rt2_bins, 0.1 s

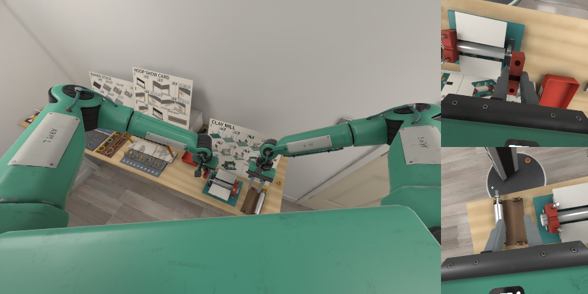R 359 -180 169, -45 23 -86, 46 89 -1, 32. L 466 40 169, 0 -1 -100, 45 89 -1, 19. Base. Camera 129 -5 841, 58 -4 -82, -6 -100 0

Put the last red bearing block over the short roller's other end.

0 128 128 128 128 128 128 181 126 125 126 130 128 128 255 128 128 128
